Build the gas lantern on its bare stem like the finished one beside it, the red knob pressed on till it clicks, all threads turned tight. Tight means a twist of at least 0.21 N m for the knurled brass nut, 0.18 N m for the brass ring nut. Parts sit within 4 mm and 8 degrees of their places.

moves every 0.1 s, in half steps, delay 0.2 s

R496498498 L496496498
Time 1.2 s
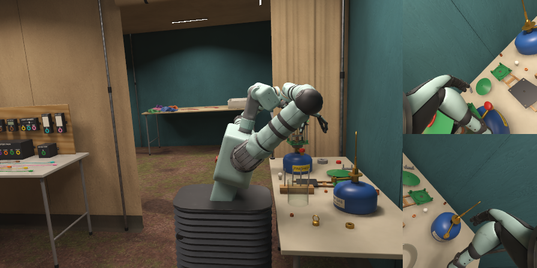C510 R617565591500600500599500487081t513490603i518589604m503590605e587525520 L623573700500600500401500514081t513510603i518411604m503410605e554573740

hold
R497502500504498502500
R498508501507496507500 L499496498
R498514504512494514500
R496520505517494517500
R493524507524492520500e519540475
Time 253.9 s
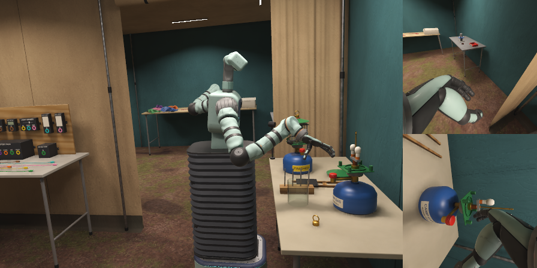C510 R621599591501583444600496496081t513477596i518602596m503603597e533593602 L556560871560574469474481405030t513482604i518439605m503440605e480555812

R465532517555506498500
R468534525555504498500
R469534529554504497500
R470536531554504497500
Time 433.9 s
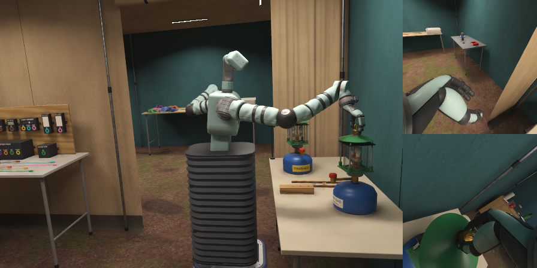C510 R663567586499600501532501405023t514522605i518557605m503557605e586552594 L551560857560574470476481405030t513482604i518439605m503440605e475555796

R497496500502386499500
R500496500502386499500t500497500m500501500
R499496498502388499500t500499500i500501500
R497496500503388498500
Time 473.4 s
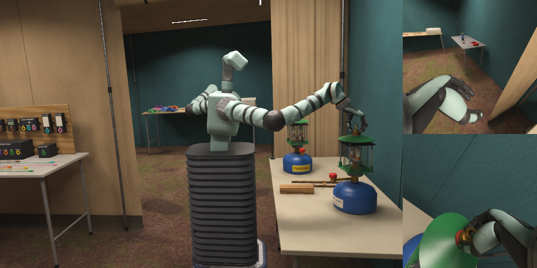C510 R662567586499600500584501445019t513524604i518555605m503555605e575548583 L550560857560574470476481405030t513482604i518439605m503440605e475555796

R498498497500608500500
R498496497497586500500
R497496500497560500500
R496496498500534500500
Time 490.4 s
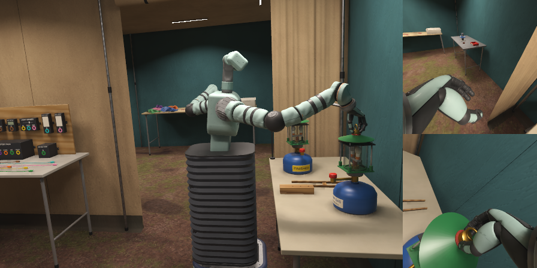C510 R662567586499600500599501514019t512523604i518555606m503555605e572551581 L550560857560574470476481405030t513482604i518439605m503440605e475555796

R499496498500556500500
R499496498500556500500
R499496498500556500500
R499496498500556500500
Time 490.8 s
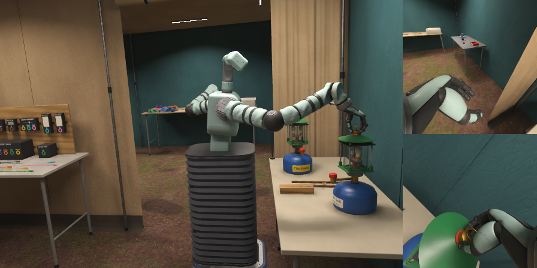C510 R662567586499600500596501471019t512523604i519554605m504555605e572549581 L550560857560574470476481405030t513482604i518439605m503440605e475555796

R497496500500556500500
R499496498500556500500
R499496498500556500500
R497496500500556500500
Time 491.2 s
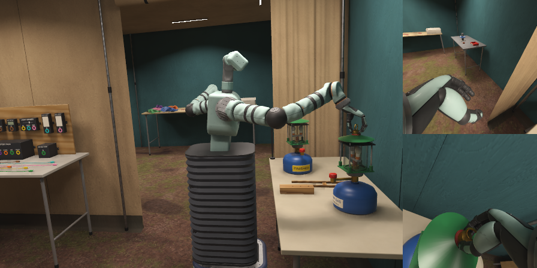C510 R662567586499600500575501434019t513523604i519554605m504554605e577546584 L550560857560574470476481405030t513482604i518439605m503440605e475555796

R499496498499556498500
R499496498499556498500
R497496500500554500500
R497496500500552500500t503513496i499493498
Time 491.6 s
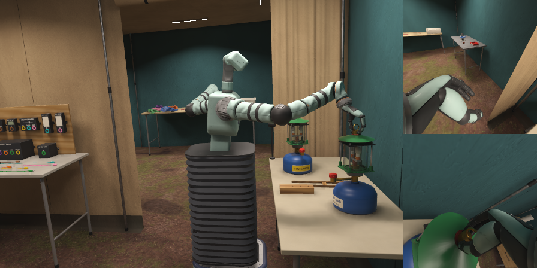C510 R662567586500600500540500408019t512522604i518554605m504554605e584543590 L550560857560574470476481405030t513482604i518439605m503440605e475555796

R499496498500540500500
R497496500500522500500
hold
R499496498500502500500
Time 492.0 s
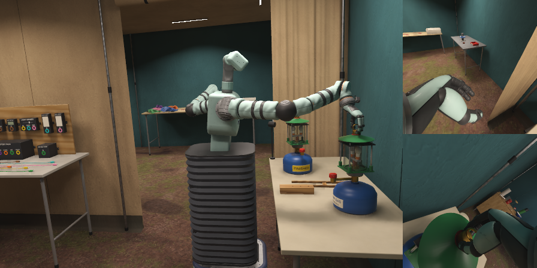C510 R662567586499600500508500400019t512523604i518554605m504554605e589541596 L550560857560574470476481405030t513482604i518439605m503440605e475555796

hold
hold
hold
Rt501506499i500496499m500499499
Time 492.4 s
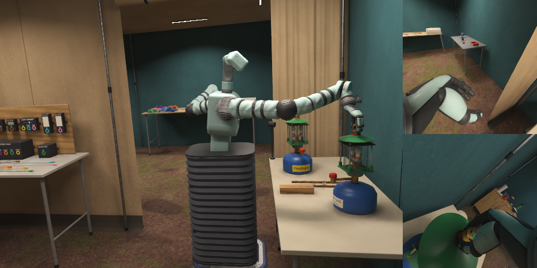C510 R662567586499600500506500400019t513523604i518554605m504554605e590540596 L550560857560574470476481405030t513482604i518439605m503440605e475555796

R497494500500496500500t501500500i500500501m500499500
R497494500500478500500t500499500i500501500m500501500
R499496498502456499500t500499500i500502500m500502500
R497496500502446499500t500498500i500502499m500503500
R497496500500444500500t500498500i500503500m500503500
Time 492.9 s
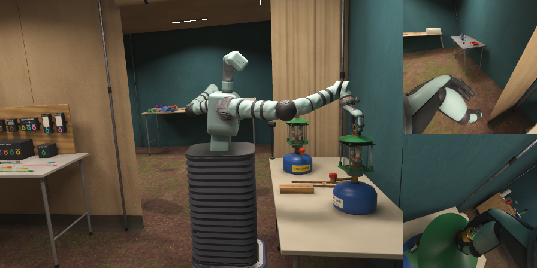C510 R662567586499600500523501403023t513521604i518556606m504556605e586542593 L550560857560574470476481405030t513482604i518439605m503440605e475555796

R497498500500444500500t500496500i500503500m500503500
R497498500502444499500t500498500i500503500m500503500
R497496500502444499500
R498496501500444500500
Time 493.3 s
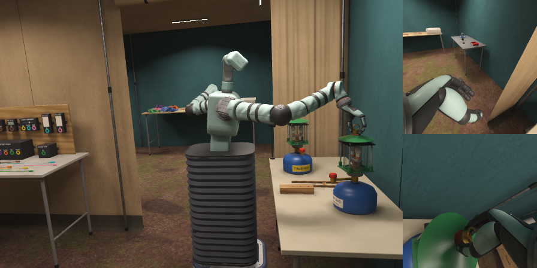C510 R662567586499600500561501421029t513518604i518559605m504559605e579545586 L550560857560574470476481405030t513482604i518439605m503440605e475555796

R498496501500444500500i499501500
R497498500502444499500
R497498500502444499500
R497496500500444500500
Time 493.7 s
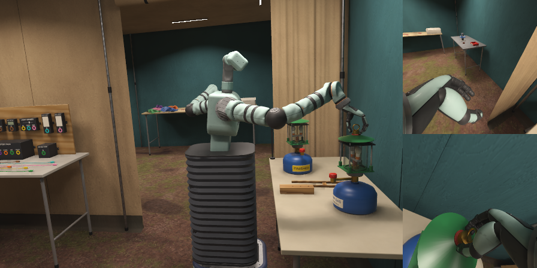C510 R662567586500600500589500454030t513517604i518560605m504560605e573548582 L550560857560574470476481405030t513482604i518439605m503440605e475555796

R497496500500444500500
R497498500500444500500
R498498501500444500500
R498498501500446500500
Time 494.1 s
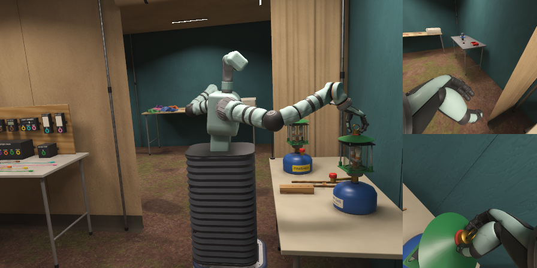C510 R662567586500600500600500495031t513517604i517561605m504560605e571550581 L550560857560574470476481405030t513482604i518439605m503440605e475555796

R499498498500444500500
R499496498500444500500
R497496500500444500500
R498498501500448500500
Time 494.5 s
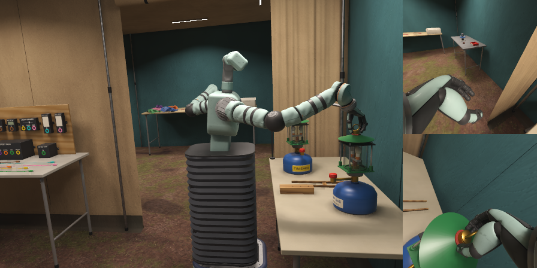C510 R662567586500600501593500537031t513517604i517561605m504560605e575550583 L550560857560574470476481405030t513482604i518439605m503440605e475555796

R498498501500468500500
hold
hold
hold
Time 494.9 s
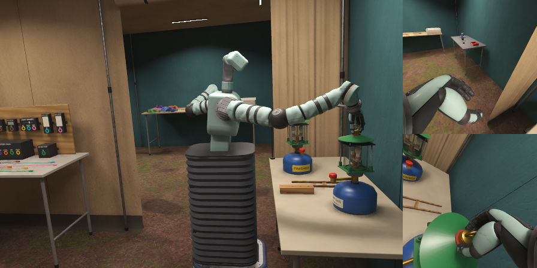C510 R662567586500600501580500559031t513517604i517561605m504560605e579548586 L550560857560574470476481405030t513482604i518439605m503440605e475555796

Rt500505500i500495500m500495500
hold
Rt500505500i500495500m500495500
Rt500504500i500499500m500495500
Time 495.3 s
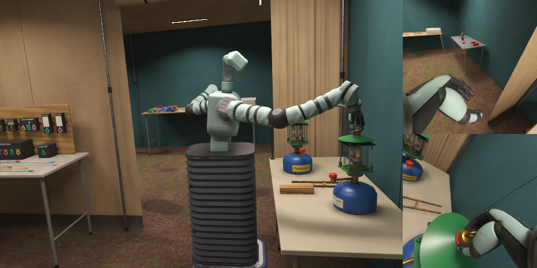C510 R662567586500600501581500559024t513521604i517558605m504557605e579548586 L550560857560574470476481405030t513482604i518439605m503440605e475555796

Rt500502500m500499500
Rt500504499i500496499m500499499
Rt500508497i500493498m500497498
Rt500508498
R498496501500512500500m500496499
R497496500498536501500
R497496500498550501500t501508498
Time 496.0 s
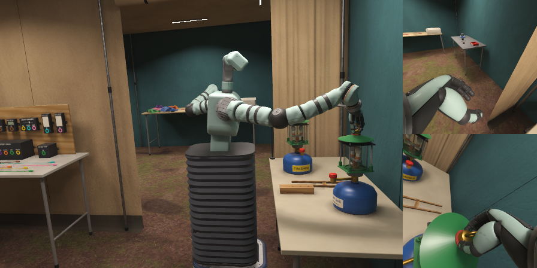C510 R662567586499600501583500556020t513523604i518555605m503555605e578548586 L550560857560574470476481405030t513482604i518439605m503440605e475555796

R497496500499556498500t501509498
R499496498499556498500t502510498i499493499m500496499e478508486
R499496498500556500500
R499496498502556499500t502511497i499492498
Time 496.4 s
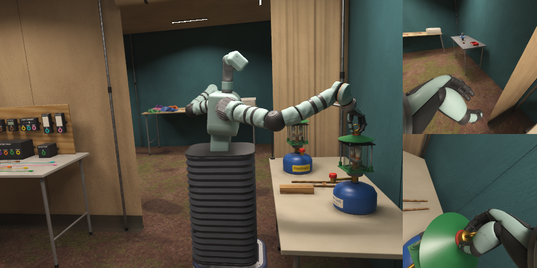C510 R662567586499600500598501518019t512523604i518556605m503555605e573550582 L550560857560574470476481405030t513482604i518439605m503440605e475555796

R499498498500556500500m500496498
R499496498500556500500t501510498i500493498
R499496498500556500500t501508498i500494498m500497499
R499496498500556500500
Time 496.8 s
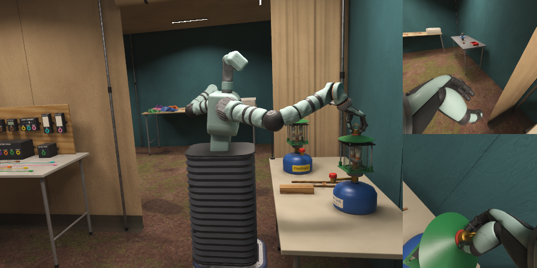C510 R662567586499600500597501476019t513523604i518555605m503554605e571549581 L550560857560574470476481405030t513482604i518439605m503440605e475555796

R499496498500556500500
R499496498500556500500t502509498i499495499
R499496498500556500500
R499496498500556500500t504511497
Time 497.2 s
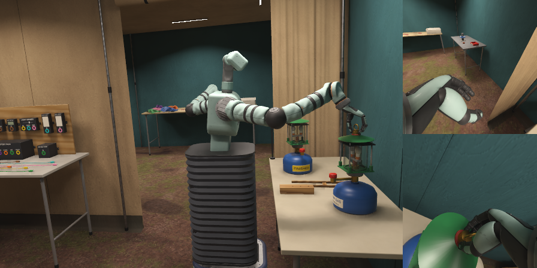C510 R662567586499600500578501438020t512522604i519555605m503554605e575546583 L550560857560574470476481405030t513482604i518439605m503440605e475555796

R500496500500556500500t505512497i499493498
R501498502500556500500t505513496
R501498502500556500500i499492498
R502496499500556500500t506513497
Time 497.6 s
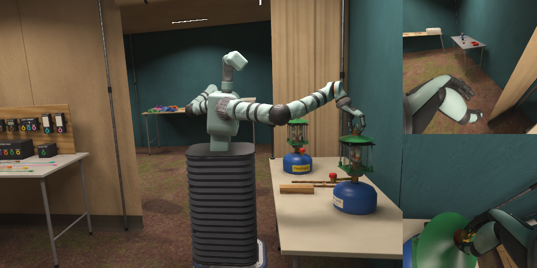C510 R662567586500600500545500411019t510523604i518555605m503553605e582544588 L550560857560574470476481405030t513482604i518439605m503440605e475555796

R502498499500552500500t507513497
R500496500500540500500
R497496500500522500500
R497496500500510500500
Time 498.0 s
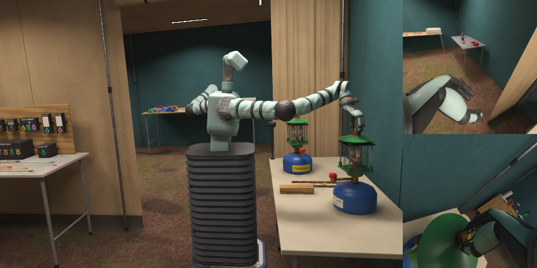C510 R662567586500600500509500400019t511522604i518554605m503554605e589541595 L550560857560574470476481405030t513482604i518439605m503440605e475555796

hold
Rt508513497i499493498
R499498498
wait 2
Rt503507499i499496499m500498500
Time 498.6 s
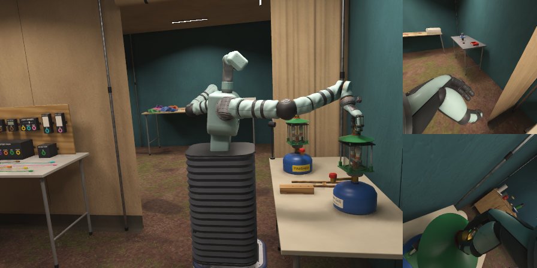C510 R662567586500600500505500400020t512522604i518554605m503554605e589540596 L550560857560574470476481405030t513482604i518439605m503440605e475555796

Rt499500500i500499500m500499500
Rt497499500i500501500m500501500
Rt498498500i500502500m500502500
Rt499498500i500503500m500503500
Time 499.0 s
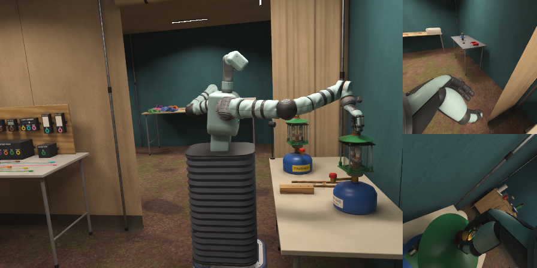C510 R663567586500600500505500400022t513520605i518555606m503555606e589540596 L550560857560574470476481405030t513482604i518439605m503440605e475555796

Rt499498500i500503500m500503500
R497496500t499493500i500508500m500508500
Rt500495500
hold
hold
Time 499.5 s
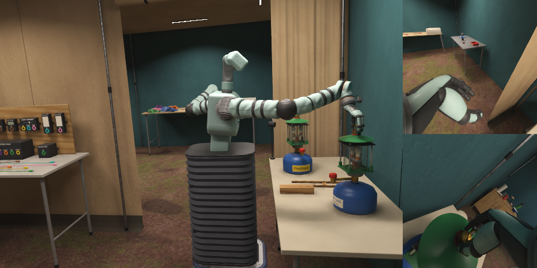C510 R662567586500600500505500400032t512516605i518561606m503561606e589540596 L550560857560574470476481405030t513482604i518439605m503440605e475555796

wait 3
R497496500
R497494500500496497500
R497494500503488491500
R496496498506478484500
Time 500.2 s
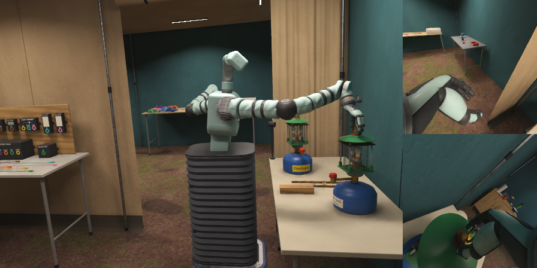C510 R662567586500600500506500400037t512514605i518564605m503564606e589540596 L550560857560574470476481405030t513482604i518439605m503440605e475555796

R493498497508472480500
R493496497508470477500
R493496497507468475500
R495496496507468475500
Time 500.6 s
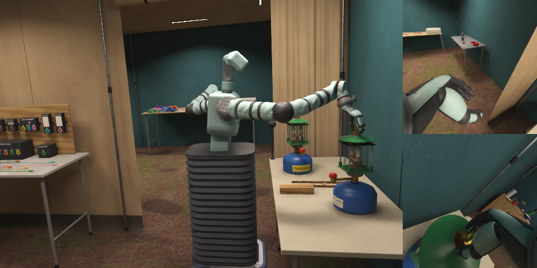C510 R662567586512599506523503403037t512514605i518564605m503564606e580544587 L550560857560574470476481405030t513482604i518439605m503440605e475555796

R496496498508470477500
R496498498506476481500
R496498498506480484500
R497498500505486489500
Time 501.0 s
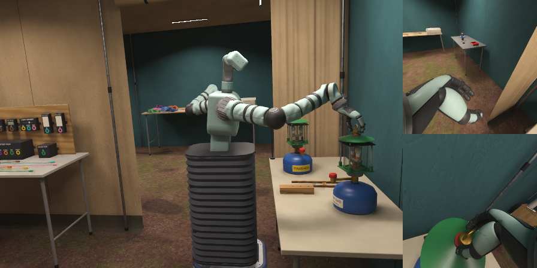C510 R662566586527595515545501411037t512514605i518564605m503564606e570548580 L550560857560574470476481405030t513482604i518439605m503440605e475555796

hold
R500500500
R500500500
hold
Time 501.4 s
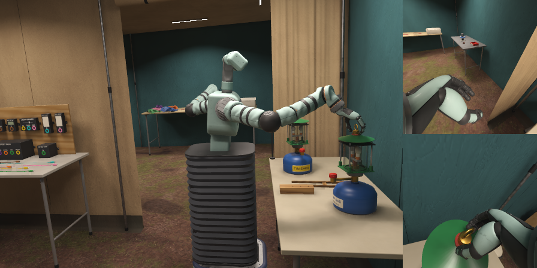C510 R662566586532593520553500415037t512514605i518564605m503564606e567550578 L550560857560574470476481405030t513482604i518439605m503440605e475555796

hold
Rt501508500i500495500m501494500
hold
Rt500507500i500494500m500494500
Rt500506500i500494500m500494500
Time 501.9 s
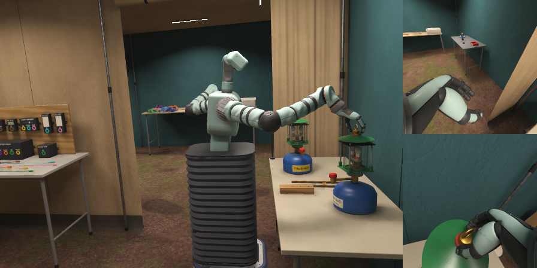C510 R662567586531593520552500415032t513518605i518562606m503561606e567550578 L550560857560574470476481405030t513482604i518439605m503440605e475555796

Rt500501500i500494500m500494500
Ri500494500m500494500
Rt500508498i500496499m500497499
Rt502521494i499490497m500494497
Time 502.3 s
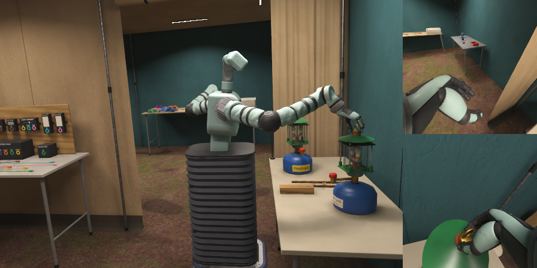C510 R662567586531593520552500415023t513521605i518556606m504556606e567550578 L550560857560574470476481405030t513482604i518439605m503440605e475555796

Rt503531488i499484494m500491496
Rt504534485i499482492m500489495
Rt502525491i500485495m500492497
Rt502523492i500487495m501493497
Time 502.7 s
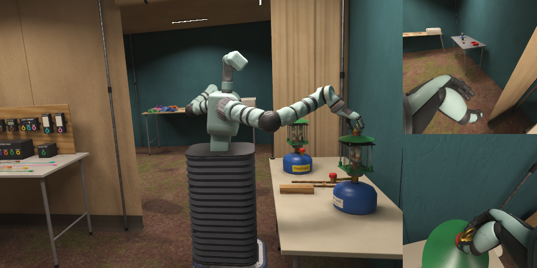C510 R662567586531593520552500415019t513523605i517554605m503554605e567550578 L550560857560574470476481405030t513482604i518439605m503440605e475555796

R499496498500504500500
R499496498500512500500
R497496500500522500500
R498496501500530500500t502526490i499485495m500492497
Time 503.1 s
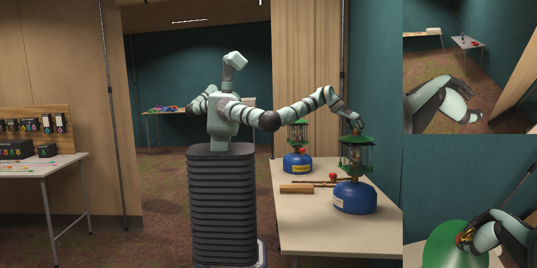C510 R662567586532593518549500413019t513523605i518554605m504554605e568549578 L550560857560574470476481405030t513482604i518439605m503440605e475555796

R498496501500534500500t503528489i498484494
R497496500500536500500t505528489i498484494m500491496
R497496500500532500500m500490496
R497496500500524500500t508531487i499482493m501489496
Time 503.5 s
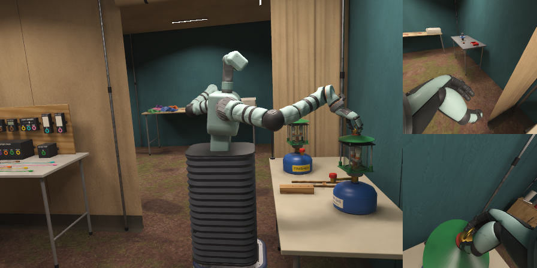C510 R662567586536593510526500403018t509524604i518554605m503555605e572549581 L550560857560574470476481405030t513482604i518439605m503440605e475555796

R496496498500516500500t508531486
hold
R498496497t509531486
hold
